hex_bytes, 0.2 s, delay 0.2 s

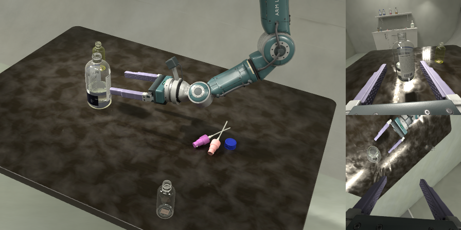R -142 360 949, 0 90 -44, 34 -42 -84, 80. L -102 651 958, -93 13 35, 35 1 94, 80. Camera 749, 4 62 78, 100 -6 0

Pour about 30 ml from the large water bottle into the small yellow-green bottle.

80080080080080080000082981190A800800800000
